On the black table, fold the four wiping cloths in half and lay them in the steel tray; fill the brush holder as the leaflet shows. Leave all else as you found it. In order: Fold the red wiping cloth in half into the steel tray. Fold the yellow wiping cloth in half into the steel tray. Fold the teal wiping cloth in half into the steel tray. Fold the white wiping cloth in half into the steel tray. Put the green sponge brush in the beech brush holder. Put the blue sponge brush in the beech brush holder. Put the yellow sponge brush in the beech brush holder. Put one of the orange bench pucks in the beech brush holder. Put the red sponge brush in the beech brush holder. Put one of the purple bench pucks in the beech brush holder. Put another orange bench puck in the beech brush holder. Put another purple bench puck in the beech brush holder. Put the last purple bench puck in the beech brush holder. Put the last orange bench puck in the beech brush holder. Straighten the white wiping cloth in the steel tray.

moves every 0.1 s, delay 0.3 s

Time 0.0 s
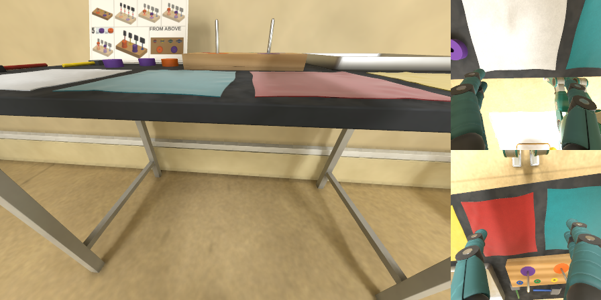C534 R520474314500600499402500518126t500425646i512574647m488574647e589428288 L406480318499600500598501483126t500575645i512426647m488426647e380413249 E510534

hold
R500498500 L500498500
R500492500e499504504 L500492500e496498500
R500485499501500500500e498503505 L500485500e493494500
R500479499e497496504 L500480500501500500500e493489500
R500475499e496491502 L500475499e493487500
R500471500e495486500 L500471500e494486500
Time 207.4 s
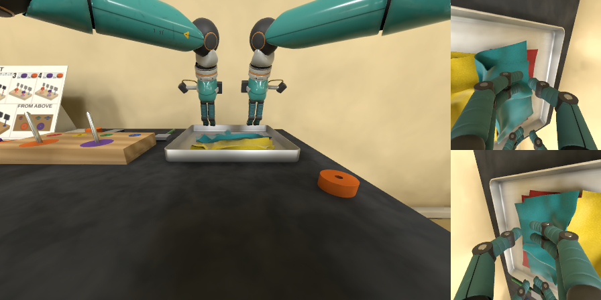C520 R523520385501587549499549413013t500485645i512514646m488514646e573465302 L484518385500588548501452588010t500513645i512487646m488486646e431464304 E500520

R499511505 L500511504502500500500
R500507501501500500500 L500506502
hold
hold
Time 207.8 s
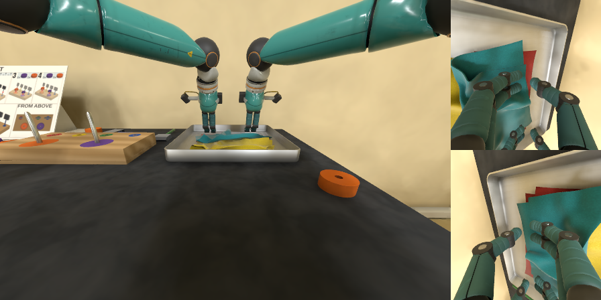C520 R522526390501585552499552415013t500484646i512514646m488515646e569470302 L484525389500585552501448585012t500515645i512486646m488486646e434469304 E500520

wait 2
R500501500 L500501500
R500502500 L500502500
R500502500 L500502500
R500502500 L500502500
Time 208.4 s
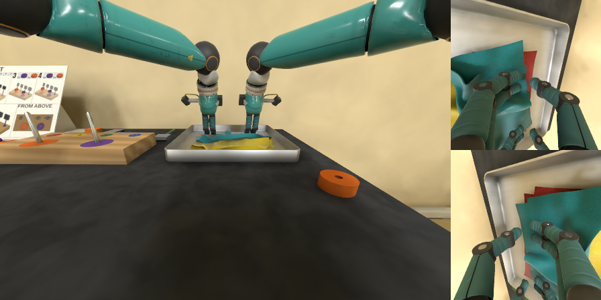C520 R522527390501585553499553415013t500484646i512514646m488515646e568471302 L484526390500585553501447585012t500515645i512486646m488486646e435469304 E500520

R500503500 L500502500
R500503500 L500502500
R500502500 L500502500
R500502500 L500502500
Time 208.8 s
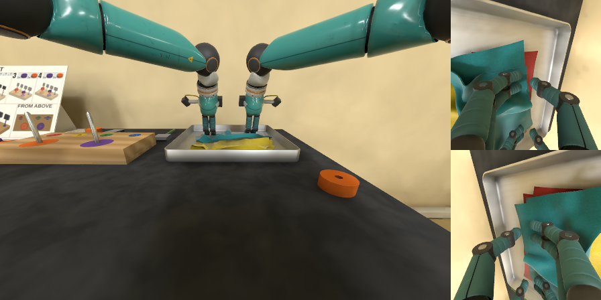C520 R522529390501585553499553415013t500484646i512514646m488515646e568472302 L484527390500585553501447585012t500515645i512486646m488486646e435470304 E500520

R500502500 L500502500
R500502500 L500502500
R500503500 L500502500
R500503500 L500502500
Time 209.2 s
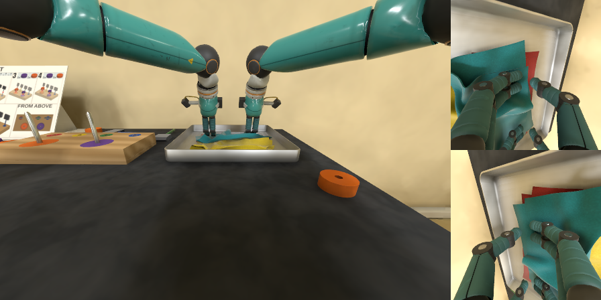C520 R522530390501585553499553415013t500484646i512514646m488515646e568472302 L484528390500585553501447585012t500515645i512486646m488486646e435470304 E500520

R500502500 L498502499
R500502501 L495502499
R500503500 L493501499
R500503500 L493501499
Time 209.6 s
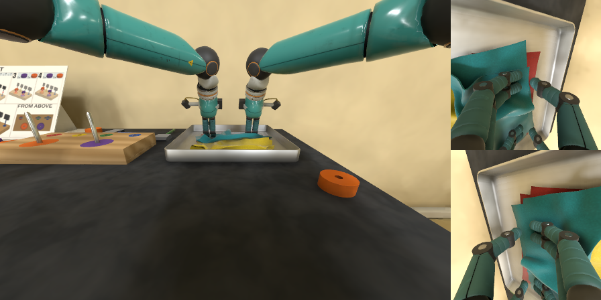C520 R522531390501585553499553415013t500484646i512514646m488515646e568473302 L484529390500585553501447585012t500515645i512486646m488486646e435471304 E500520

R500503500 L494502499
R500503500m500501501 L494503499i500499500
Ri500502501 L493503500
R500503501i500503501 L493503500i500498501
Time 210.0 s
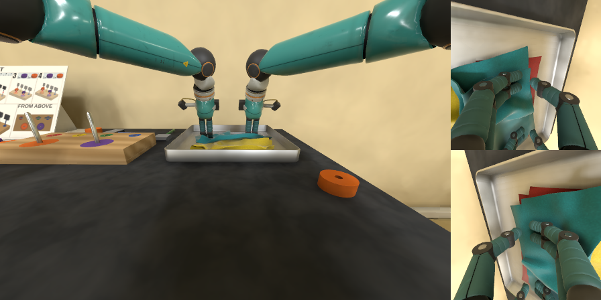C520 R522531390501585553499553415012t500484646i512513646m488514646e568473302 L481529389500585553501447585012t500515645i512486646m488486646e432471304 E500520

Rm500502501 L493503499500500500500m500498501
Rm500503501 L492502499i500497501
R501503500i500504502 L492502500m500497501
Ri500505502 L492503500i500496502
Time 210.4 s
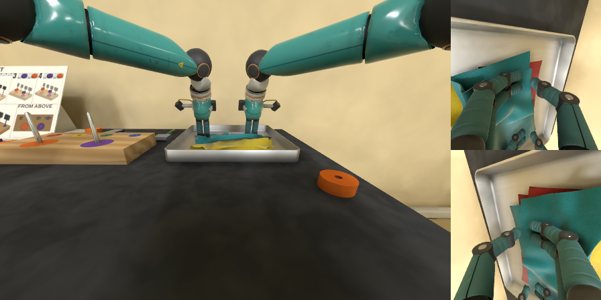C520 R521531390501585553499553415011t500484646i512513646m488513646e568473302 L479529389500585553501447585011t500515645i512487646m488487646e429471304 E500520

Rm500504502 L493503499i500496502m500496501
L492503499i500495502
Ri500506502m500505502 L492503499m500495502
L492503499
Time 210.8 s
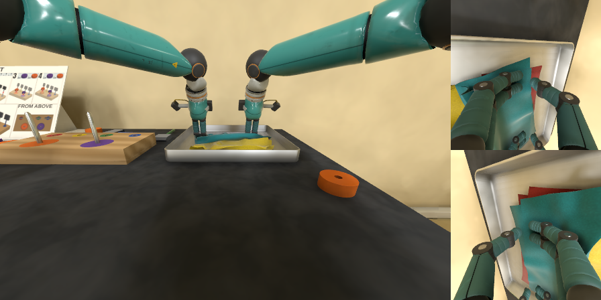C520 R521531390501585553499553415011t500484646i512513646m488513646e568473302 L476529388500585553501447585011t500515645i512487646m488487646e426471304 E500520

Ri500506502 L494503500i500495502
Ri500507502 Li500495501m500494502
Rm500505501 Li500495501
Ri500507502m500506501
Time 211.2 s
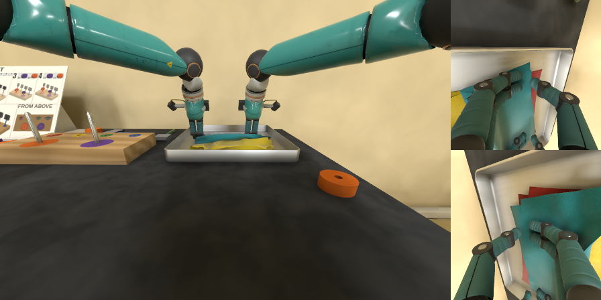C520 R521531390501585553499553415012t500484646i512513646m488513646e568473302 L474529388501585553501447585012t500515645i512486647m488487646e424471303 E500520

R501503500i500507502 L498502500m500494502
R501498500 L498498500499500500500
R502491499498501500500i500507502m500505502 L499491499498500500500m500493502
R503483497497501500500 L500483497497500501500
R502476494497500500500t500495500i500506500m500503500 L503477494497500501500t500505500i500496500m500494500
R502477488496500500500t500487500i500509499m500509499 L504478490496500500500t500513500i500490499m500491499
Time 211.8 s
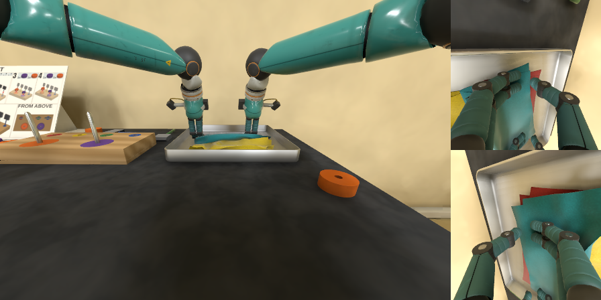C520 R521530390501585553499553415015t500484646i512516647m488517647e568473302 L473528388501585552501448585014t500515645i512483647m488484647e423471303 E500520

R504481483496500500500t500479500i500516499m500517499 L504481486495500500500t500521500i500483499m500484499
R505484480495500500500t500481500i500515499m500517499 L504485483495500500500t500519500i500483499m500484499
R505485478495500500500 L505486481495500500500i500488500
R504486477495500500500 L505486481495500500500
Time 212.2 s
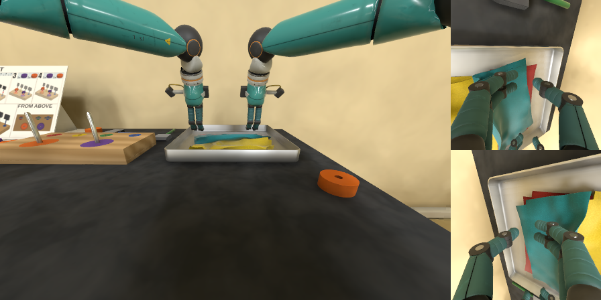C520 R523521386501588548498548412030t500477646i512525648m488523647e570468302 L474519384500588548501452588029t500523646i512477647m488476647e423466303 E500520

R505486477494500500500 L505486481495500500500m500498500
R505486477494500500500 L505486480495500500500
R505486477495500500500 L504487481495500500500
R504489481496500500500 L503490485495500500500
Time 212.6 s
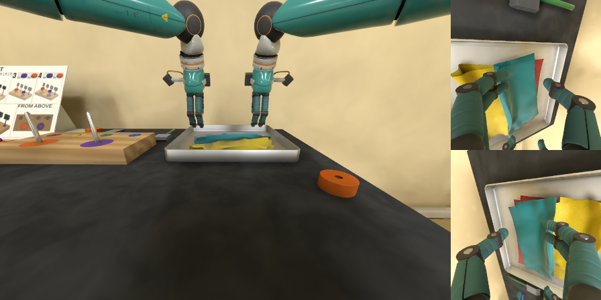C520 R525515376501591542498542409059t500462646i512537647m488537647e577464301 L476513375500591541502459591058t500538646i512463647m488462647e421462303 E500520

R503493487497500500500 L503493489496500500500
R501496494498500500500 L502496495
hold
hold
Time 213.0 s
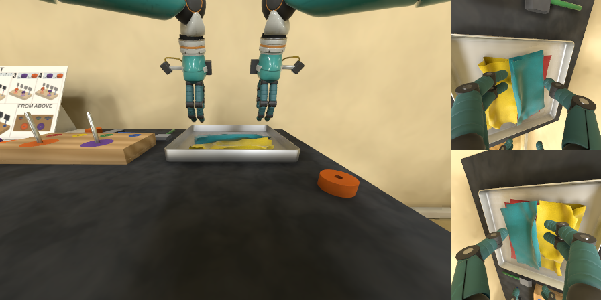C520 R527509367501593536498536407059t500461646i512538647m488538647e583461299 L478508368500594535502465594059t500539646i512463647m488462647e420458302 E500520

R500501500 L500501500
R500501498 L500501498
R499502491498500500500 L499502491498500500500
R498503483496500500500e505497498 L498503482496500500500
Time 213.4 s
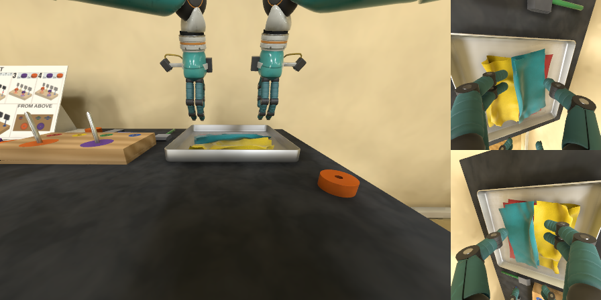C520 R527508366501594534498534406059t500461646i512538647m488538647e583460299 L478507367500594534502466594059t500539646i512463647m488462647e420457302 E500520

R497504472494499500500e508496497 L498504471495500500500
R496505463493499500500 L497505463493499500500
R496506459492500500500 L497505460492499500500
R496506459491500500500 L497505459491500500500
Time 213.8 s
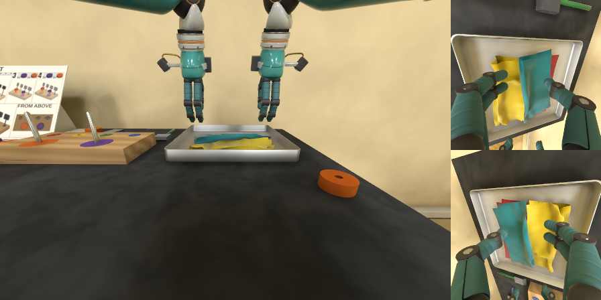C520 R526509361501595531498531405059t500461646i512538647m488538647e584459298 L478508361500595530502470595059t500539646i512463647m488462647e418458302 E500520

R496506460491500500500 L496506459491500500500
R496506460491500500500 L497506459491500500500e487499495
R496506459491500500500 L497506459491500500500
R496506459491499500500 L497505459492499500500
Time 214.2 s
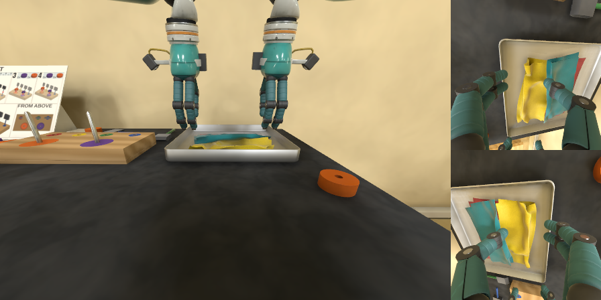C520 R522514344500598519499519402060t500461646i512538647m488538647e587462299 L474512344500598519501481598059t500539646i512463647m488462647e409460301 E500520

R495506460492499500500e504501498 L497505459492499500500
R495506461492500500500 L497505461491500500500
R497504468493500500500 L498504469493500500500
R498504478495500500500 L498504478495500500500
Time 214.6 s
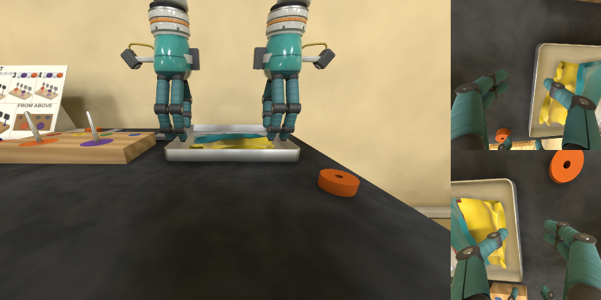C520 R520516326500600507500507400060t500461646i512538647m488538647e589463298 L473514326500600508500492600059t500539646i512463647m488462647e404460299 E500520

R499502489497500500500 L499502488
hold
hold
R500500500
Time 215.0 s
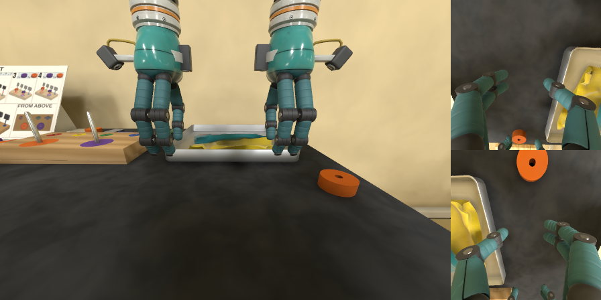C520 R518518313500600499500499400060t500461646i512538647m488538647e590464297 L472516313500600499500501600059t500539646i512463647m488462647e401462297 E500520

hold
B500501500
B500503500
B500504500
B499506500
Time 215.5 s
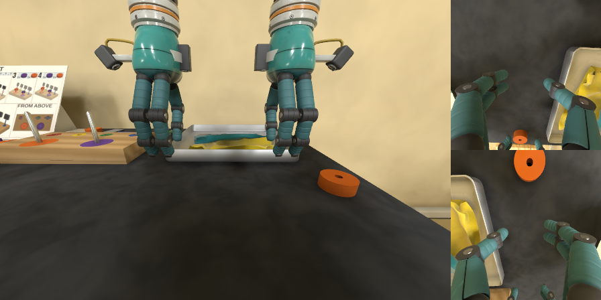C520 R518518313500600498500498400060t500461646i512538647m488538647e590465297 L472516313500600498500502600059t500539646i512463647m488462647e400462297 E500520

B499508500
B499509500
B499511500
B499513500
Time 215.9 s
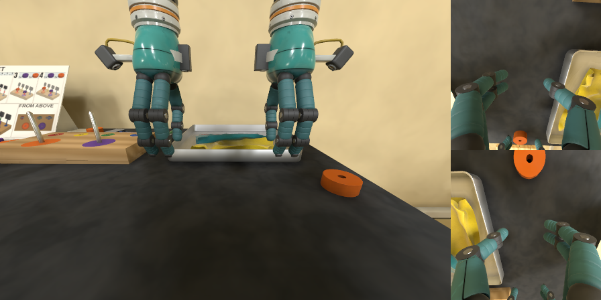C520 R522518306500600498500498400060t500461646i512538647m488538647e594465290 L476517306500600498500502600059t500539646i512463647m488462647e404462290 E500520

B499515500
B499516500
B498517499
B498519499
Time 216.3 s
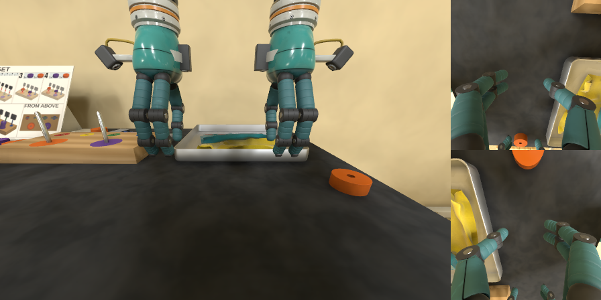C520 R520518312500600498501498400060t500461646i512538647m488538647e591464296 L474516312500600498500502600059t500539646i512463647m488462647e402462296 E500520

B498521500
B498522500
B498524500
B498525500
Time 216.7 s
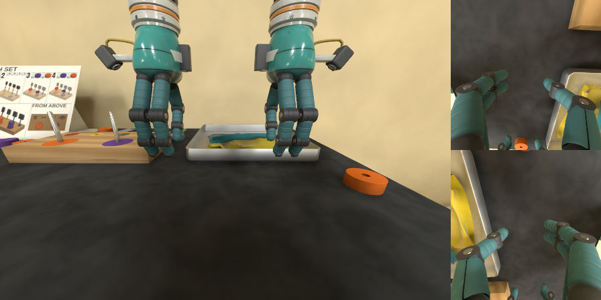C520 R523519311500600498499498400060t500461646i512538647m488538647e593466295 L476517312500600498501502600059t500539646i512463647m488462647e403463296 E500520

B498526500
B498528499
B498529499
B497530500
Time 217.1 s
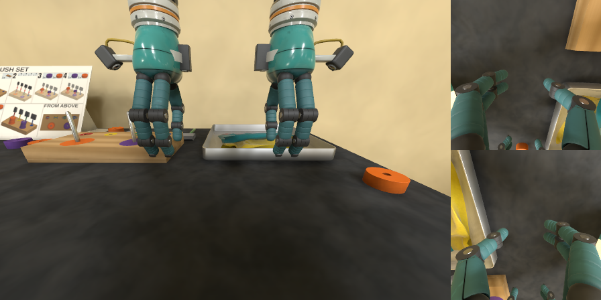C519 R526521312500600498500498400060t500461646i512538647m488538647e598468296 L479519312500600498500502600059t500539646i512463647m488462647e408465296 E500520

B497531500
B497533500
B497534500
B497534500
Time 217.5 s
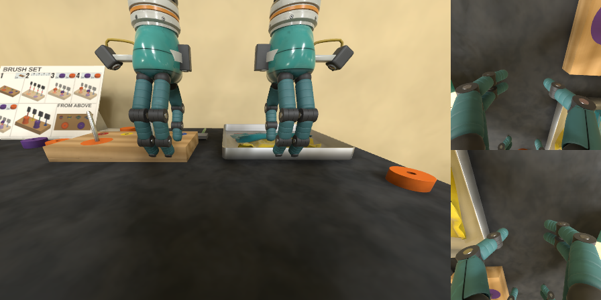C520 R523519310500600498500498400060t500461646i512538647m488538647e595466294 L476517310500600498500502600059t500539646i512463647m488462647e405463293 E500520

B497535499
B497536499
B497537499
B497537500
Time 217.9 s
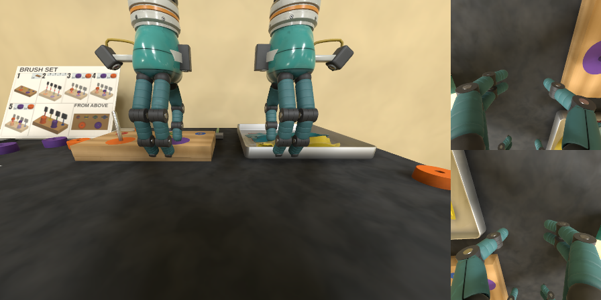C520 R520521308500600498499498400060t500461646i512538647m488538647e592467292 L474519309500600498501502600059t500539646i512463647m488462647e402464293 E500520

B497538500
R500500500 B496539500
B496539499
B497540499
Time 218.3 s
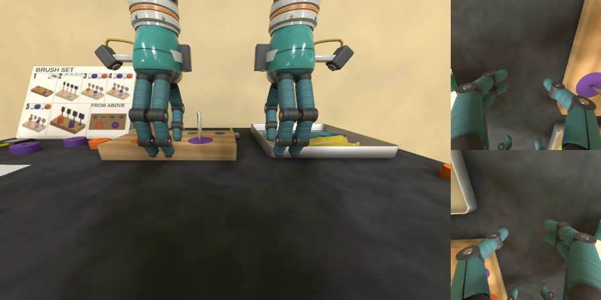C520 R521516309500600498500498400060t500461646i512538647m488538647e593463293 L474515309500600498500502600059t500539646i512463647m488462647e403460293 E500520

B497540500
B496540500
B496540500
B497540499
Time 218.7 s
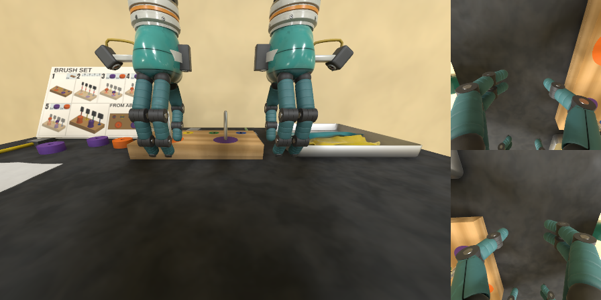C519 R521516310500600498500498400060t500461646i512538647m488538647e593462294 L474514310500600498500502600059t500539646i512463647m488462647e403460293 E500520

B497540499
B496541500
B496541500
B497540499
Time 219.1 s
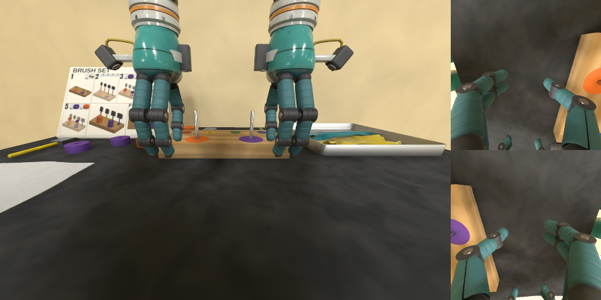C520 R517517310500600498499498400060t500461646i512538647m488538647e587464293 L471515311500600498502502600059t500539646i512463647m488462647e397461296 E500520

B497540499
B496539500
B496539500
B497539500
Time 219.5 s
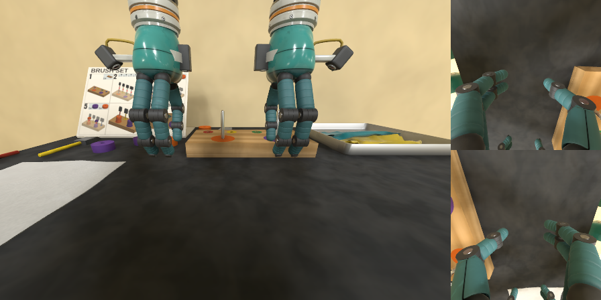C520 R523520311500600498501498400060t500461646i512538647m488538647e595467296 L476518311500600498500502600059t500539646i512463647m488462647e405464294 E500520

B497538499
B497537499
B497536500
B497536500
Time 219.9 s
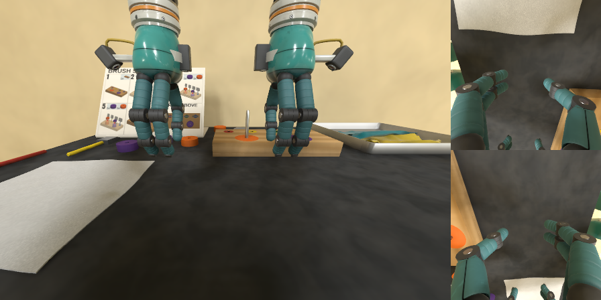C520 R520517309500600498500498400060t500461646i512538647m488538647e592463293 L474515309500600498501502600059t500539646i512463647m488462647e402461293 E500520

B497535500
B497534499
B497533499
B497532500
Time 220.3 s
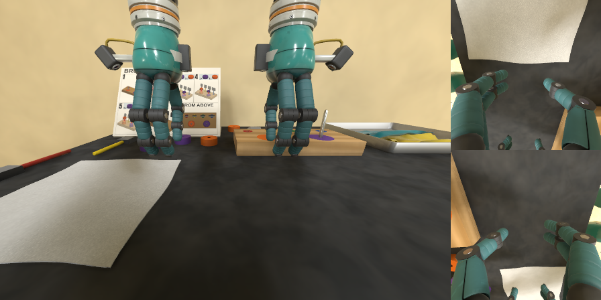C520 R521514314500600498499498400060t500461646i512538647m488538647e593461297 L474513314500600498501502600059t500539646i512463647m488462647e403458299 E500520

B497531500
B497530500
B498529500
B498528500
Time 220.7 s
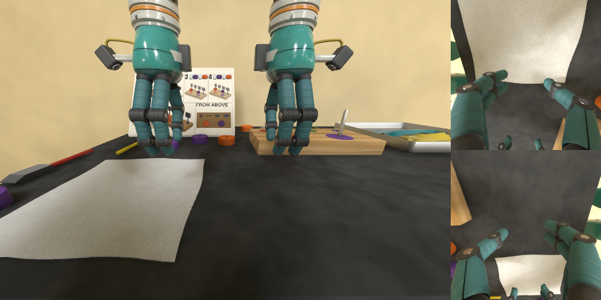C519 R521519311500600498500498400060t500461646i512538647m488538647e593466295 L474518311500600498500502600059t500539646i512463647m488462647e403463295 E500520

B498526499
B498524499
B498523500
B498522500
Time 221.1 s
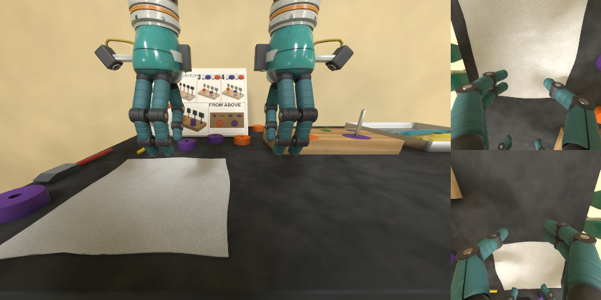C520 R520517309500600498501498400060t500461646i512538647m488538647e592464293 L474516308500600498500502600059t500539646i512463647m488462647e402461292 E500520

B498521500
B498519500
B498517500
B499515500
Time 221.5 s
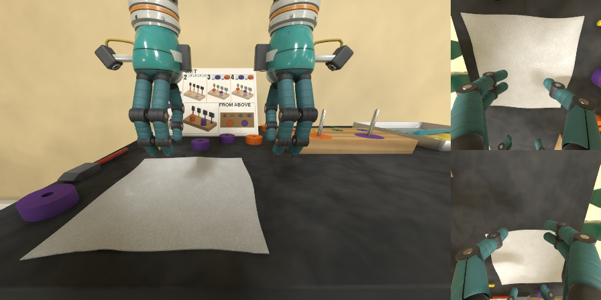C520 R521517311500600498500498400060t500461646i512538647m488538647e592463294 L474515311500600498501502600059t500539646i512463647m488462647e403461295 E500520

B499514500
B499513500
B499511499
B499509499
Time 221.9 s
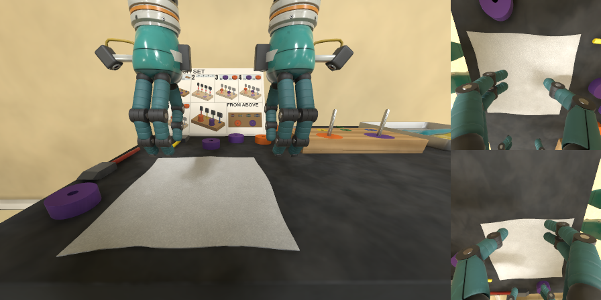C519 R521519311500600498501498400060t500461646i512538647m488538647e592466296 L474517311500600498499502600059t500539646i512463647m488462647e402463294 E500520

B499507500
B500505500
B500504500
hold
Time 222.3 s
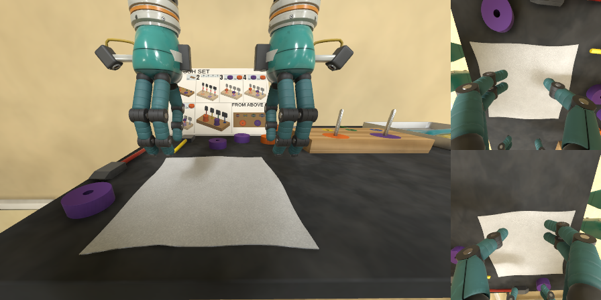C519 R524517309500600498500498400060t500461646i512538647m488538647e596464293 L478516309500600498500502600059t500539646i512463647m488462647e407461293 E500520

hold
hold
hold
hold
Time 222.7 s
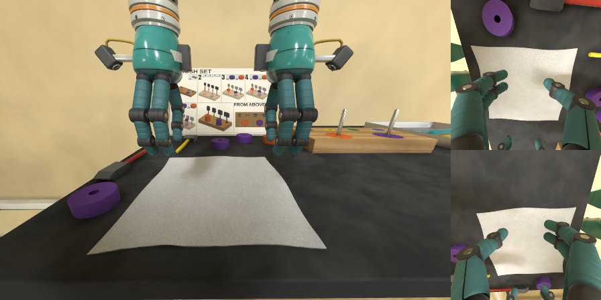C521 R522521310500600498499498400060t500461646i512538647m488538647e594467294 L476519311500600498501502600059t500539646i512463647m488462647e405465295 E500520

hold
R499504500 L499504500
R499509500 L499509499
R498514499 L497514499
R497517499 L497517499
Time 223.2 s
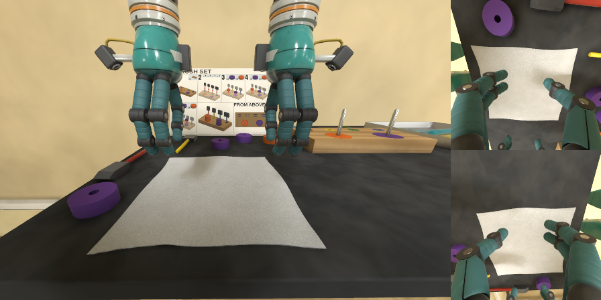C521 R522521310500600498499498400060t500461646i512538647m488538647e594467294 L476519311500600498501502600059t500539646i512463647m488462647e405465295 E500520

R497519499 L496519498
R497519499 L496519498
R497519499 L496519499
R497518500 L497518499
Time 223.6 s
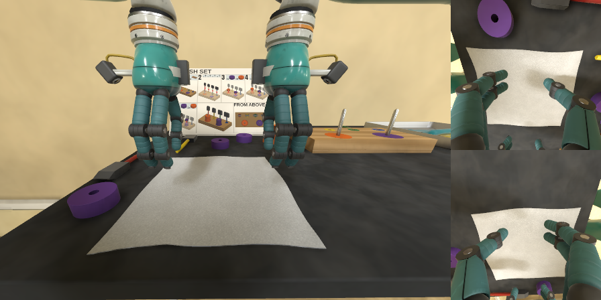C521 R521527310500600498499498400060t500461646i512538647m488538647e593472295 L475526310500600498501502600059t500539646i512463647m488462647e403469295 E500520

R498515499 L498514499
R499511499 L498510499
R499505500500499500500 L499506499
hold
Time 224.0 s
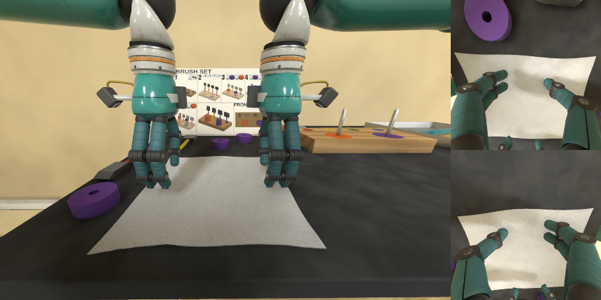C521 R520535310500600498499498400060t500461646i512538647m488538647e593475295 L473533310500600498501502600059t500539646i512463647m488462647e402472294 E500520

R500500500
hold
hold
R500502500 L500501500
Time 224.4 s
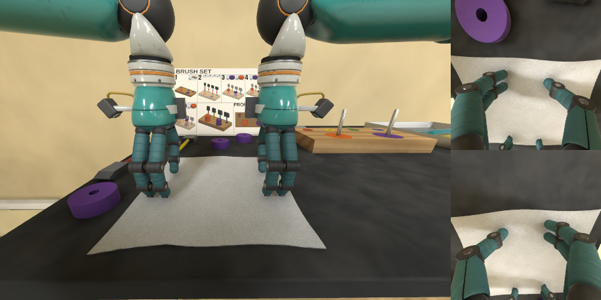C521 R520538310500600498500498400060t500461646i512538647m488538647e592477295 L473536310500600498501502600059t500539646i512463647m488462647e402474294 E500520

R500503500 L500503500
R500503500 L500504500
R500503500 L500503500
R500504500 L500504500
hold
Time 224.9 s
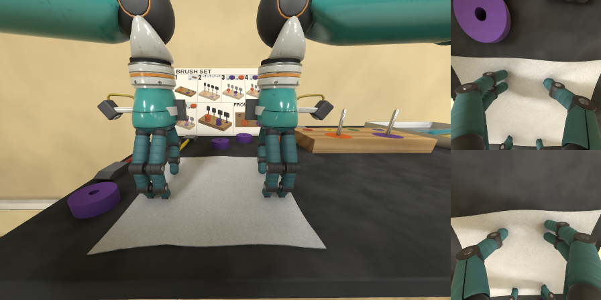C521 R520538310500600498500498400059t500461646i512538647m488538647e592477295 L473537310500600498501502600059t500539646i512463647m488462647e402474294 E500520

R500504500
hold
hold
Ri500499500 L500503500
R500503500 Li500499500
Rt500499500
hold
hold
Rt500505500i500495500m500495500 Lt500495500i500505500m500505500
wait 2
R500504500t500505500i500495500m500495500 Lt500495500i500505500m500505500
Rt500505500m500495500 L500504501500499500500t500495500i500505500
Rt500501500 Lt500495500i500505500m500501500
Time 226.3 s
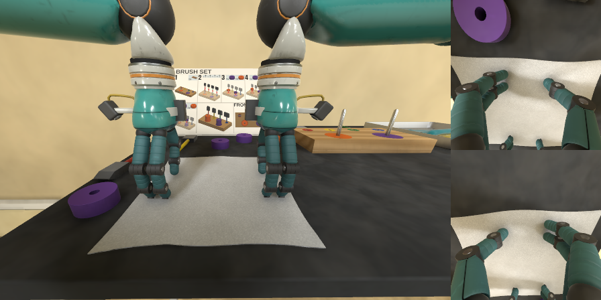C520 R519535309500600498502498400058t500462645i512537646m488536647e592475296 L472534309500600498499502600057t500538646i512464647m488463647e401471292 E500520

Ri500495500m500495500 Lt500495500i500505500
Rm500495500 L499504500t500495500i500505500
Ri500495500m500495500 Lt500494500
Rt500501500i500499500m500495500 L499503500500500500500i500501500
R500503501m500495500 Lt500494500
L500504500t500494500
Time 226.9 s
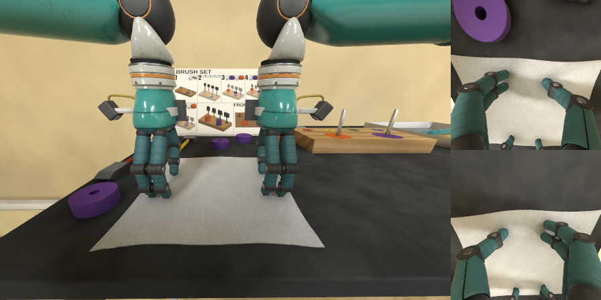C520 R519535309500600498502498400055t500462646i512535647m488531647e591475296 L472534309500600499499501600053t500534646i512465647m488463647e401471292 E500520

Rm500494500 Lt500494499
Rt500503500i500498500m500497499 Lt500493499i500501500
R500504501t500506499i500495499m500495498
Rt500510499i500493499m500492498 Lt500494500
Ri500492499
Rt500509499i500492499m500495500 Lt500494500
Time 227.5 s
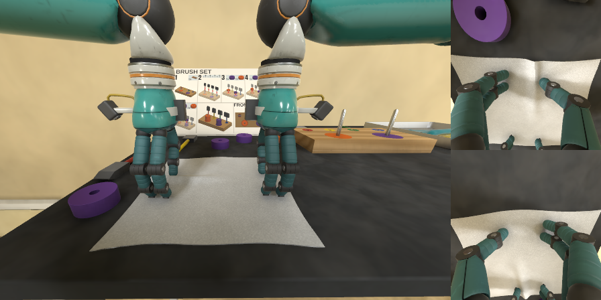C520 R519535309500600498502498400055t500462646i512535647m488531647e591475296 L472534309500600499499501600049t500530646i512465647m488464647e401471292 E500520

Rt500508499i500492499m500496500 Lt500494500i500501500
Rt500509499m500496500 Lt500493499i500501500
R501504498i500494500m500496500 Lt500493499i500501500
Rt500508499i500494500m500496500 Lt500492499
